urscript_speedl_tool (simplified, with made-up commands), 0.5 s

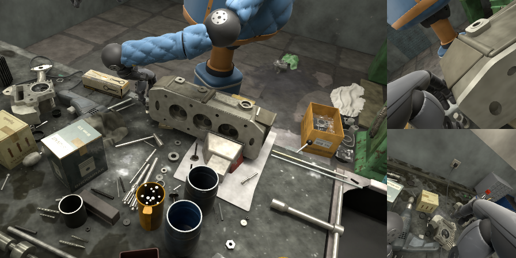R -236 281 801, 0 100 0, -87 0 -49, 96, tips 17 -13 122, 29 106 124, 6 107 125, -18 107 121. L -105 584 779, 8 100 -3, -42 1 -91, 30, tips 17 -24 123, 26 -70 124, 6 -70 124, -13 -40 66. Camera 647, 6 68 73, 100 -9 0

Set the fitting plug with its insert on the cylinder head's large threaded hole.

right: speedl(in_tool([0.000, 0.000, 0.000, 0.00, 0.00, 0.00]), a=5)
right: rq_move(0)
right: set_thumb([0.000, 0.000, 0.000])
right: set_index([0.000, 0.000, 0.000])
right: set_middle([0.000, 0.000, 0.000])
right: set_ring([0.000, 0.000, 0.000])
left: speedl(in_tool([-0.005, 0.003, 0.058, 0.00, 0.00, 0.00]), a=5)
left: rq_move(221)
left: set_thumb([0.001, -0.019, -0.003])
left: set_index([-0.003, 0.013, -0.001])
left: set_middle([0.000, 0.014, -0.001])
left: set_ring([0.000, -0.001, -0.002])
